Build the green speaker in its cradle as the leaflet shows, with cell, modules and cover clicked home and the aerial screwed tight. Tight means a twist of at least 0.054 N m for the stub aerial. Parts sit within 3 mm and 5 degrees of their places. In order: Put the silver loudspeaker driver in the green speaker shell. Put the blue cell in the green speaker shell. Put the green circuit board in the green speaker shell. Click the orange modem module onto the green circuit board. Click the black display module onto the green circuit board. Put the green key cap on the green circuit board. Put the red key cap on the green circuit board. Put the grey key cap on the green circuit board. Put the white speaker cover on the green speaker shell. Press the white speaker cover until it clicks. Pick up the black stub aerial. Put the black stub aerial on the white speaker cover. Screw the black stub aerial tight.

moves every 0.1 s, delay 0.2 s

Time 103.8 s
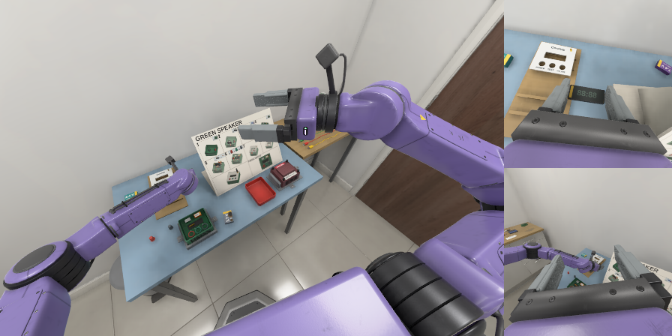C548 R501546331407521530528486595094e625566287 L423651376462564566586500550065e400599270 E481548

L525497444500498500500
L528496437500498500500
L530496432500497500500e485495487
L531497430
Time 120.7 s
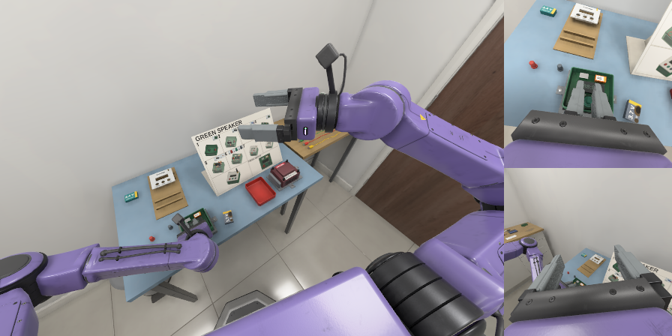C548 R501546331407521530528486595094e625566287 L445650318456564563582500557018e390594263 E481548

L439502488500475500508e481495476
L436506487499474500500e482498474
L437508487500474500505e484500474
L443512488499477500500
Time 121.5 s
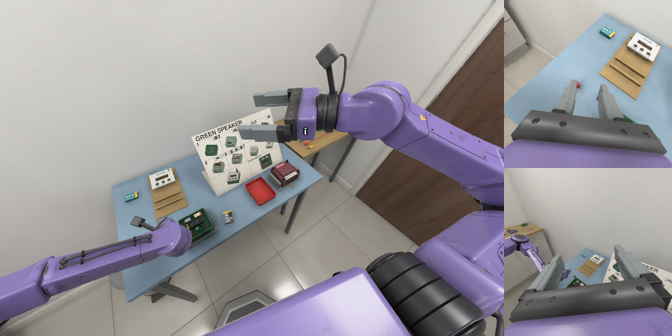C548 R501546331407521530528486595094e625566287 L412651312433564537548500588040e380591250 E481548

L493511498
L497507499500499500500
hold
hold
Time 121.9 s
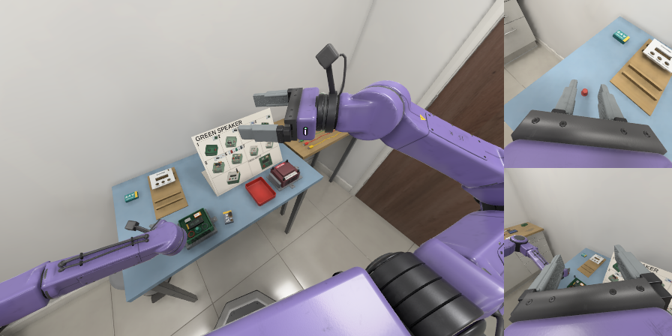C548 R501546331407521530528486595094e625566287 L406656310429564531540500592040e380593248 E481548

hold
hold
L498504502
L495508502
L492514504
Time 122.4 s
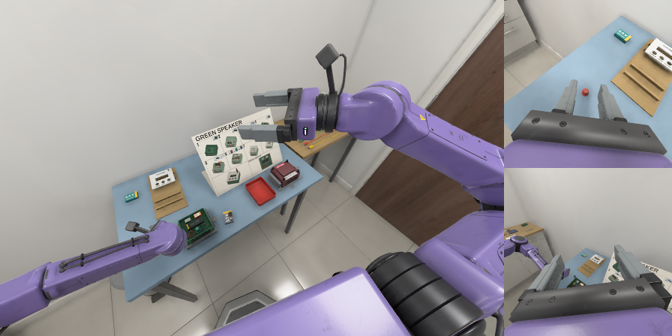C548 R501546331407521530528486595094e625566287 L405657310430564531540500592040e380593248 E481548

L490519504500499500500
L490522504
L491523503
L493521502
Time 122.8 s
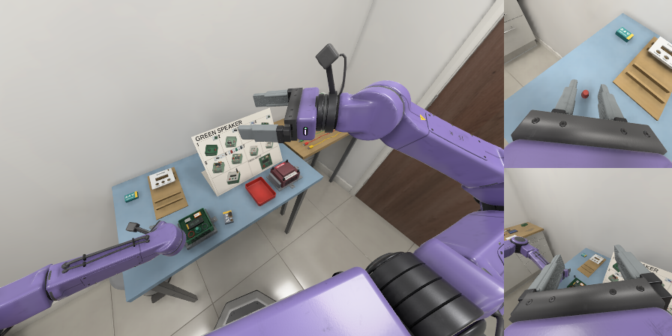C548 R501546331407521530528486595094e625566287 L403662312429564530539500592040e380596247 E481548

L496517502500500499500
L498513501
L499508500
hold
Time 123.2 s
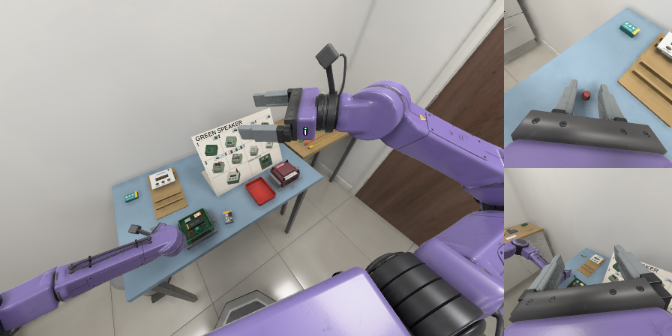C548 R501546331407521530528486595094e625566287 L401667312429564530539500592040e381598246 E481548

L500502500
hold
hold
hold
L500500500500500500460
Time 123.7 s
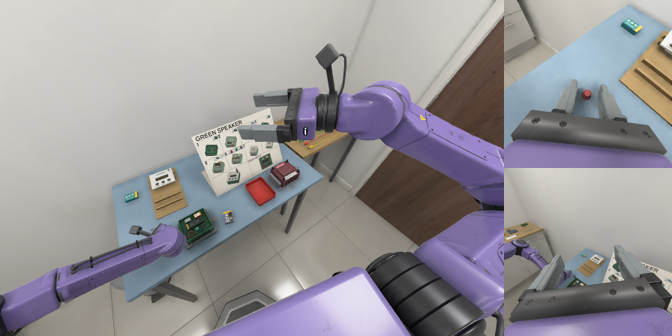C548 R501546331407521530528486595094e625566287 L401669312430565530539500592040e381599246 E481548

hold
hold
hold
hold
hold
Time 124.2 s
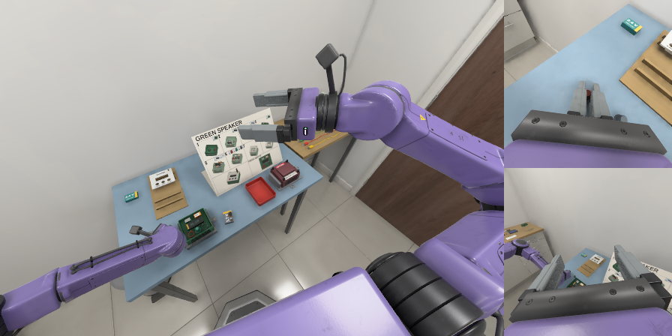C548 R501546331407521530528486595094e625566287 L401669312430565530539500592012e381599246 E481548

L500495500
L500490500
L502482500500501500500
L507476500500503500500
L516471500500506500500
L526470500500510501500
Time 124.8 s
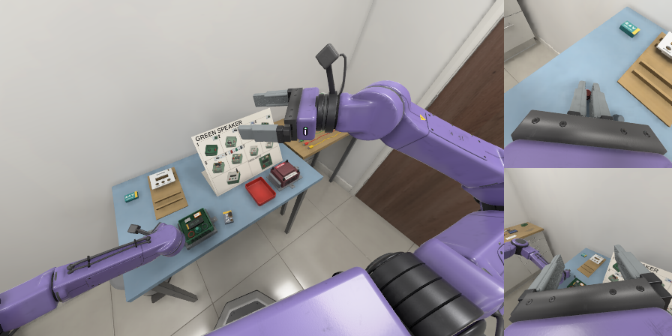C548 R501546331407521530528486595094e625566286 L402665312430565531540500592012e380597246 E481548

L537471500500514501500
L547473500500518501500e504493512
L556476500500521500500
L561479500500524500500
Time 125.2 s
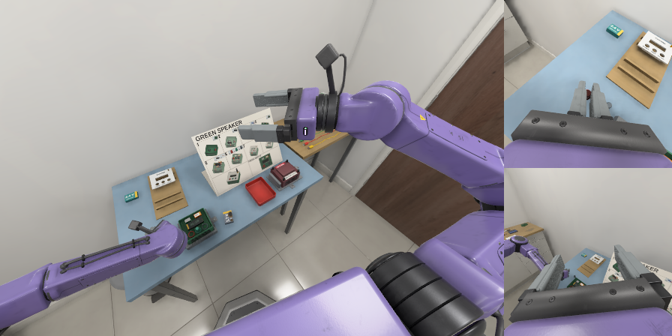C548 R501546331407521530528486595094e625566287 L409657312433564538549500587012e380594247 E481548

L564482499500525500500
L563485499500525500500
L556490499500522500500
L548498499500519500500
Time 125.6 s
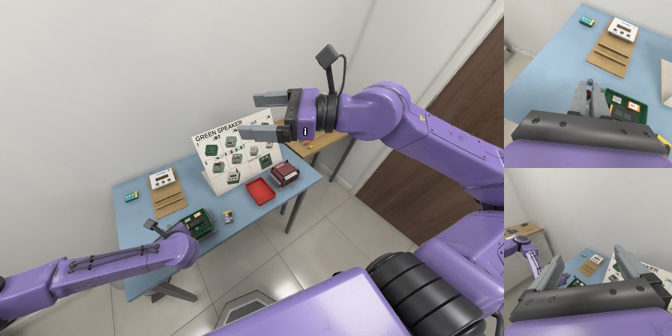C548 R501546331407521530528486595094e625566287 L427650312444564553569500572012e382592253 E481548

L535504499500514500500
L525508499500510500500
L514509499
L507508500
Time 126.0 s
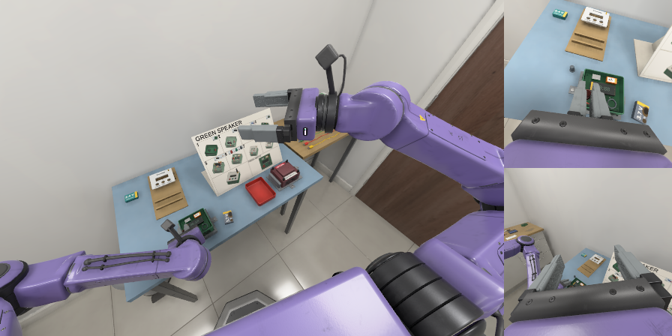C548 R501546331407521530528486595094e625566286 L442649312455564562582501558012e387593259 E481548

L503506500
hold
hold
hold
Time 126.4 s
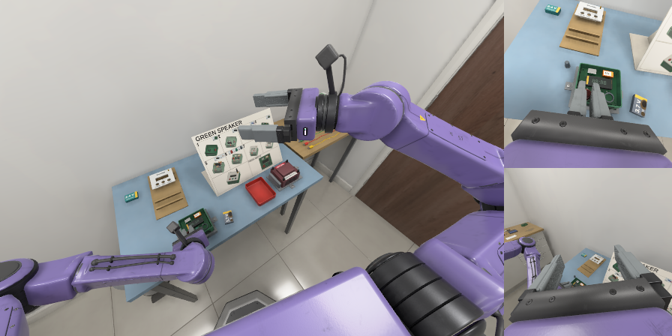C548 R501546331407521530528486595094e625566286 L444652312458564564584501555012e388594260 E481548

hold
L499502502
L497503504
L496506505500500499500
L496508506
L497510505
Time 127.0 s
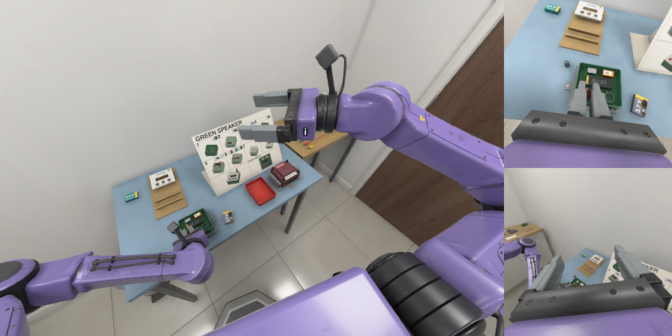C548 R501546331407521530528486595094e625566287 L444653312458564564584501555012e389595260 E481548

L497511504
L498512503
L499512502
L500511501
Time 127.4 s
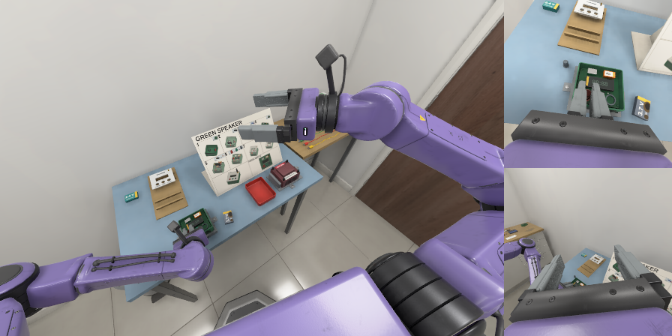C548 R501546331407521530528486595094e625566287 L443655314458565564584500555012e388596259 E481548

L500510500
L500507500
L500505500
hold
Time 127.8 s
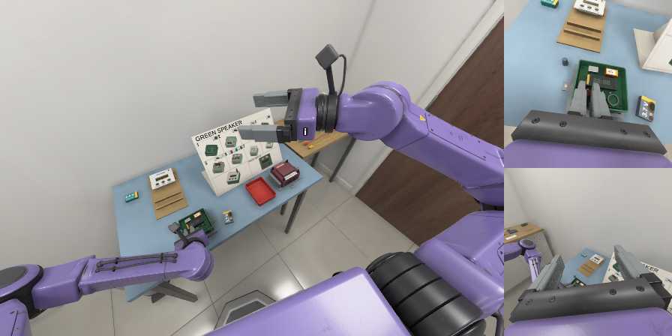C548 R501546331407521530528486595094e625566286 L443659315458564564584500555012e389598259 E481548

hold
hold
L500501500500500500500
L500500500500500500510
L500500500500500500506
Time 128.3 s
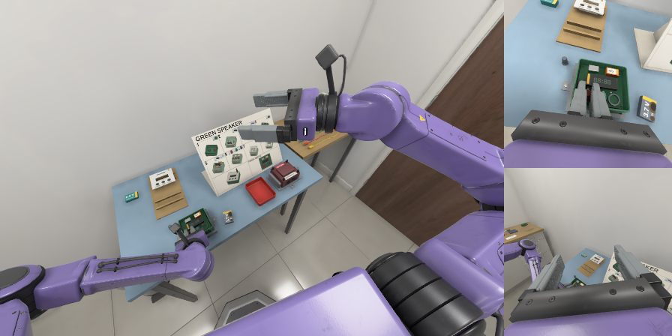C548 R501546331407521530528486595094e625566287 L443659315458564564584500555012e389599259 E481548

hold
hold
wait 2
L500499500
L500495500
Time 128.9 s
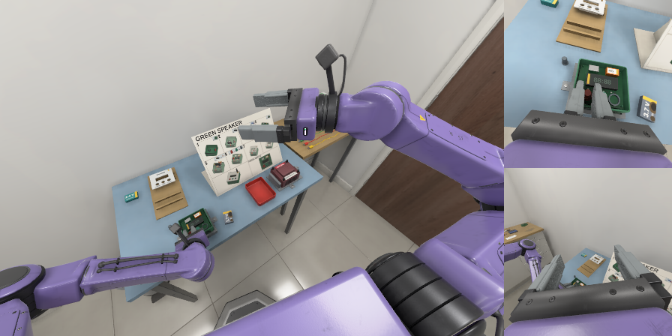C548 R501546331407521530528486595094e625566287 L443659315458564564584500555018e389599259 E481548

L499490500
L497481500500501500500e493493495
L494475501500502500500
L488473503500506500500
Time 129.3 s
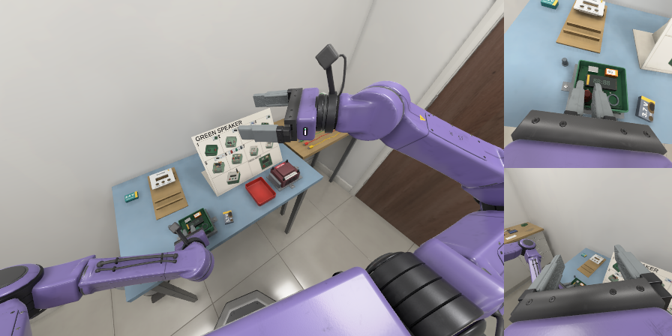C548 R501546331407521530528486595094e625566286 L443658315458564564584500555018e389598259 E481548

L481475505500509500500
L472482507500514500500
L464489508500519500503
L459498509500522500500
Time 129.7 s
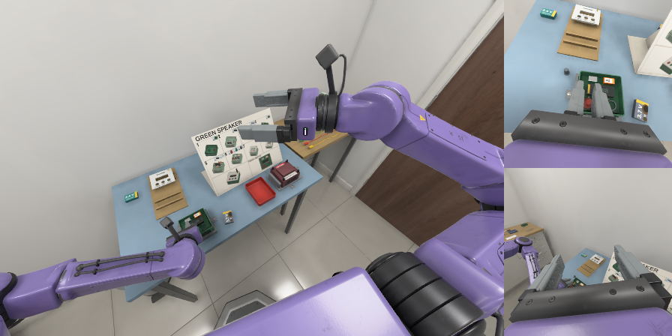C548 R501546331407521530528486595094e625566286 L439650316462564567587500550018e384594254 E481548

L456505509500524500500
L460511508501522499500
L465516506501520499500
L474518504501515499500
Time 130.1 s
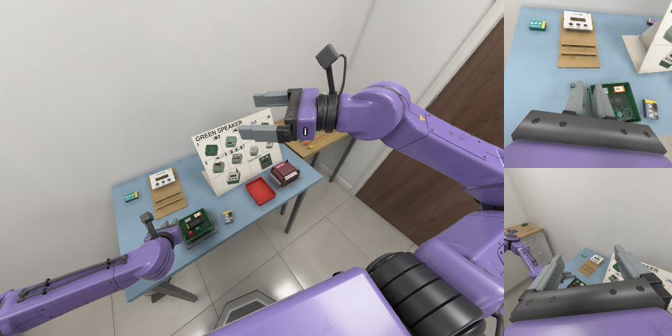C548 R501546331407521530528486595094e625566287 L427649319477564573596500529021e374590236 E481548

L482518503500511500503
L489515502
L495512501
hold
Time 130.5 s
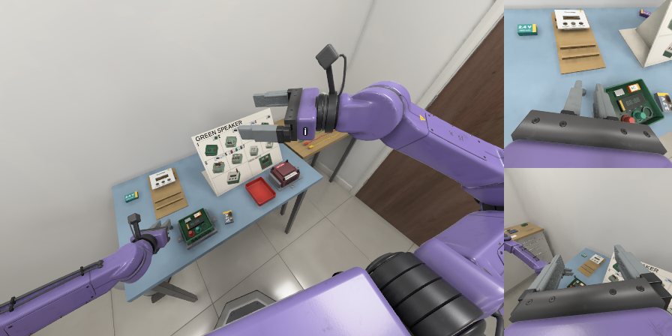C548 R501546331407521530528486595094e625566287 L419655320490564576599500514024e371587223 E481548

L500504500
hold
hold
hold
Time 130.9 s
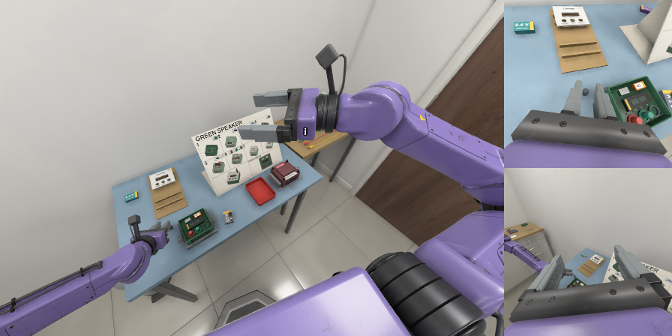C548 R501546331407521530528486595094e625566286 L418657320491564576599500512024e371587222 E481548

L499504503
L499508506
L499514509
L499518511
L499521511
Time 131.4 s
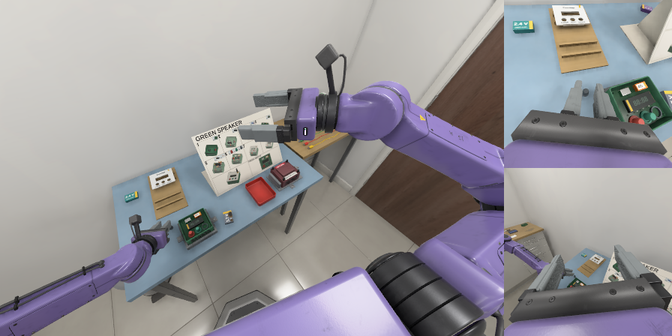C548 R501546331407521530528486595094e625566287 L418658321491564576599500512024e371587223 E481548

L499522510
L499520507
L499517504
L500513502
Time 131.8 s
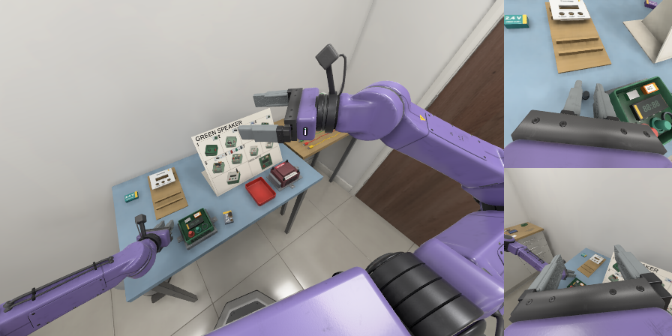C548 R501546331407521530528486595094e625566286 L417665325491564576599500512024e373590227 E481548

L500508501
hold
L500502500
hold
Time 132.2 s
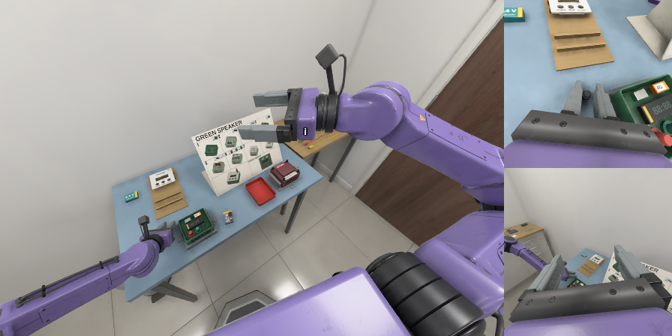C548 R501546331407521530528486595094e625566287 L417669325491564576599500512024e373592229 E481548

hold
hold
L500500500500500500476
hold
hold
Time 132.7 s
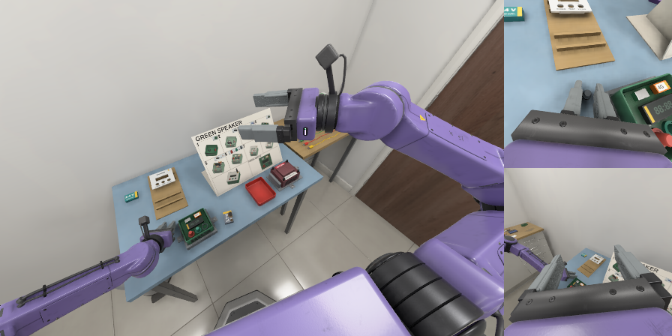C548 R501546331407521530528486595094e625566287 L417669325491564576599500512024e373592229 E481548

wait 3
L500494500
L500487500
L500474500
L501462500
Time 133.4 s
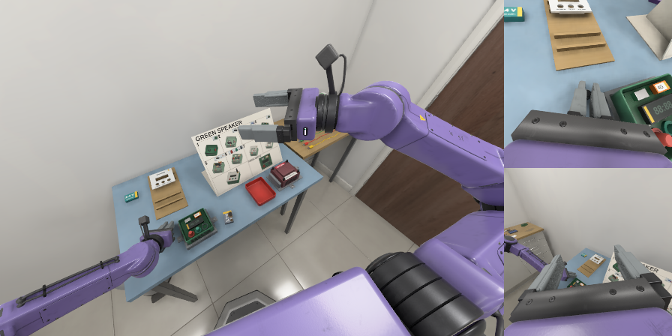C548 R501546331407521530528486595094e625566286 L417668325491564576599500512012e373592229 E481548

L506452499500499500500e495484490
L512446499500497500500e496485495
L522449497500493500500
L533456496500489500500
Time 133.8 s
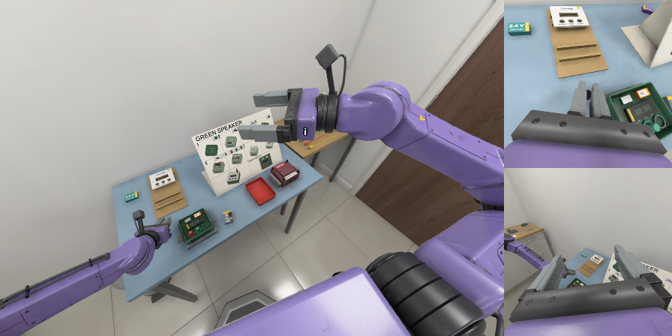C548 R501546331407521530528486595094e625566287 L418657325491564576599500512012e372588227 E481548

L545470494500485500500
L555483493500481500500
L562494492500478500500
L566503490500477500500
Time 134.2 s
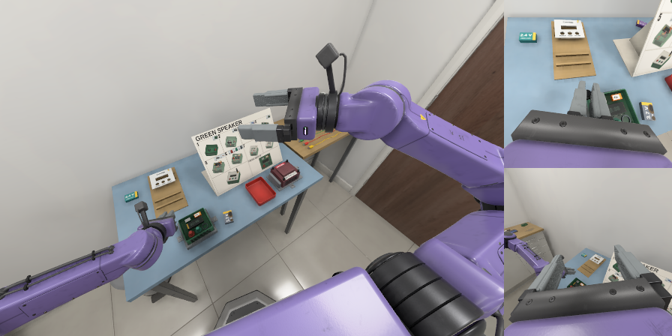C548 R501546331407521530528486595094e625566287 L428644324482564575597500524012e373586232 E481548

L561511490500478500500
L553516490500481500500
L540519491499485500500
L529518493499490500500
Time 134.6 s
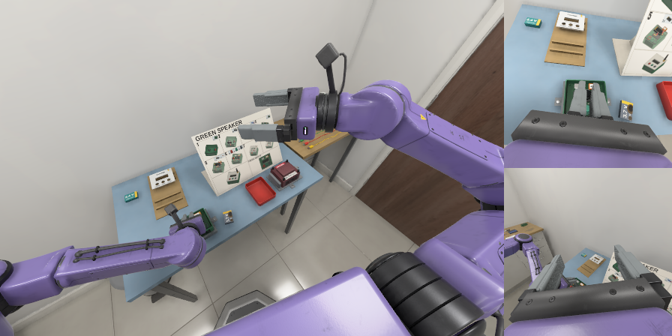C548 R501546331407521530528486595094e625566286 L447645322466564569589500545012e385589258 E481548

L517516496
L509512498
L503508499500499500500
hold
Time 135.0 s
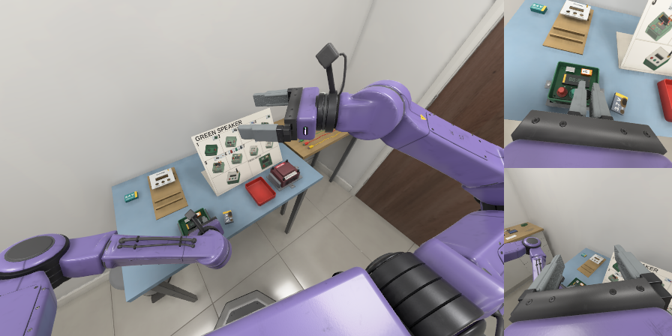C548 R501546331407521530528486595094e625566286 L456650320458564564584500554012e398592271 E481548

hold
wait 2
L499502502
L498504504
L496507505
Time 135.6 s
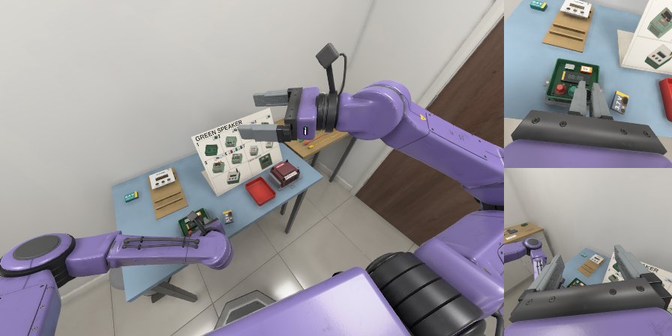C548 R501546331407521530528486595094e625566287 L456652320458564564584500555012e400593272 E481548

L496509506
L496510505
L497511504e499511495
L498512503
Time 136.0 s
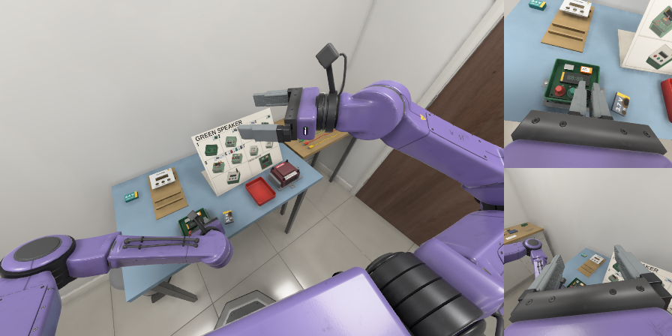C548 R501546331407521530528486595094e625566287 L455653321458564564584500555012e400594271 E481548

L498512502
L499511501501499500500
L500509500
L500507500
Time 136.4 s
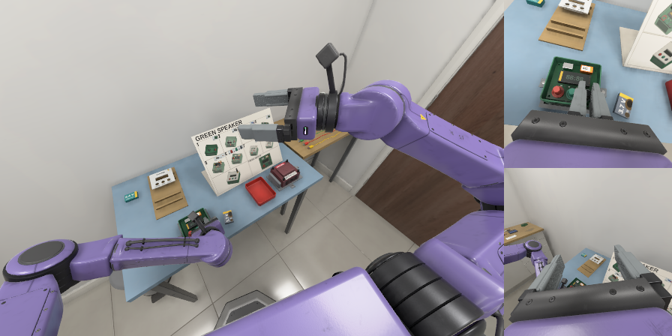C548 R501546331407521530528486595094e625566287 L455657322458564564583500555012e399597270 E481548

L500505500
hold
hold
hold
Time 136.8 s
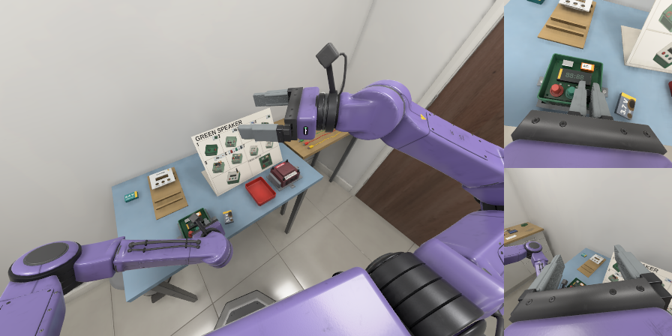C548 R501546331407521530528486595094e625566287 L455659323457564564583500556012e400598270 E481548

L500501500
L500500500500500500510
L500500500500500500506
hold
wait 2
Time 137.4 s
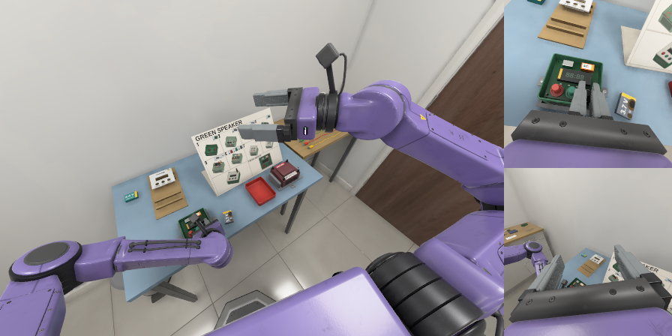C548 R501546331407521530528486595094e625566287 L455659322457563564583500556012e400598270 E481548

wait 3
L500499500
L500495500
L500490501
L498481503
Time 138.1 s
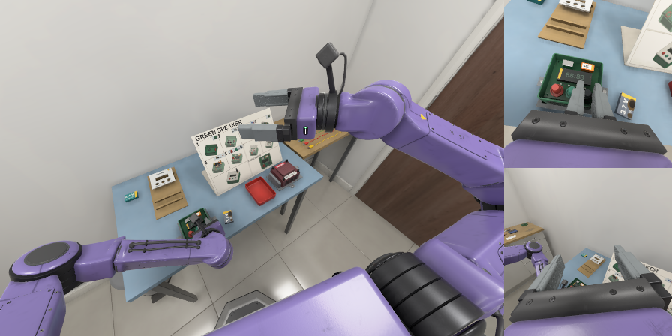C548 R501546331407521530528486595094e625566287 L455659322457564564583500556018e400598270 E481548

L494474506
L487471514
L480472522
L471477534500501500500
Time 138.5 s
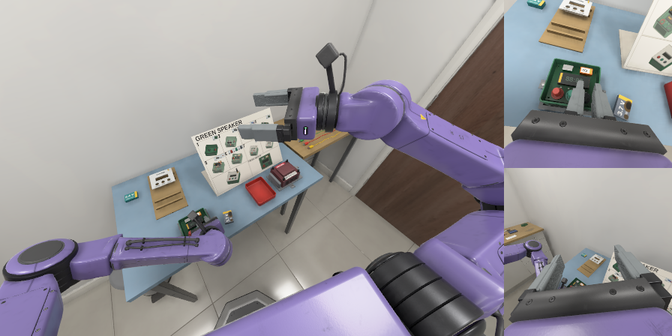C548 R501546331407521530528486595094e625566287 L454655323457564564583500556018e399596271 E481548

L464483542500501500504
L457490550500502500500
L453496554500502500503
L451499557
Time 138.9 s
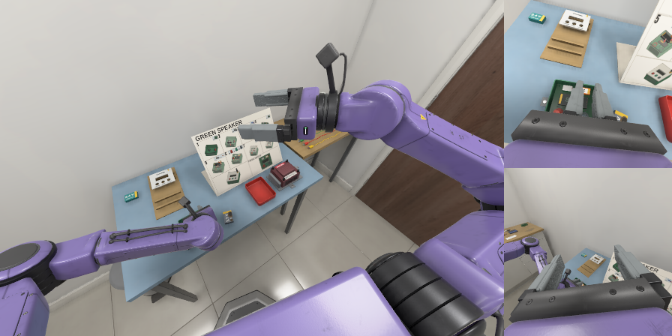C548 R501546331407521530528486595094e625566287 L447647332457564564583500555022e394592268 E481548

L449501558500502499504
L449501558e497506494
L449502558501502499503e501508498
L449502558501502500500e506508503
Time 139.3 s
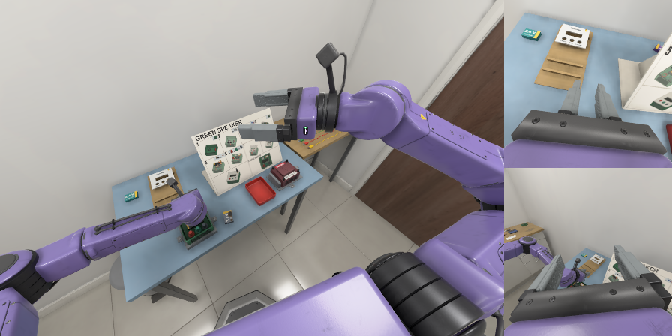C548 R501546331407521530528486595094e625566287 L433646349458564565584500554029e391593264 E481548

L450502558
L450502558500502500500
L451503557500502500500
L456507551500502500500
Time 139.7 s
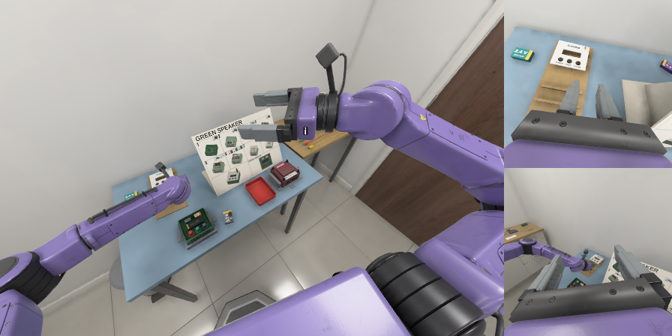C548 R501546331407521530528486595094e625566287 L417647367460564565585500553032e392595264 E481548

L463512543500502500503
L472515533
L481516523
L489514513
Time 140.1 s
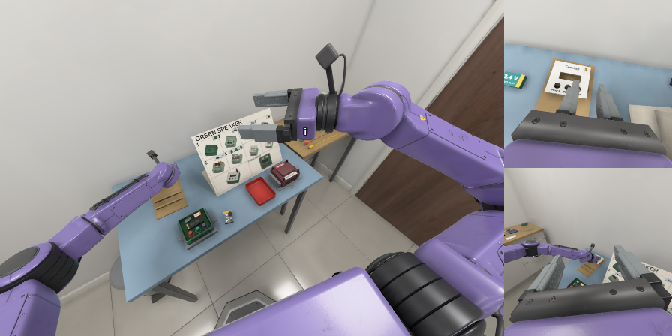C548 R501546331407521530528486595094e625566286 L403649383461565565586500551035e398596269 E481548

L495511507
hold
hold
hold
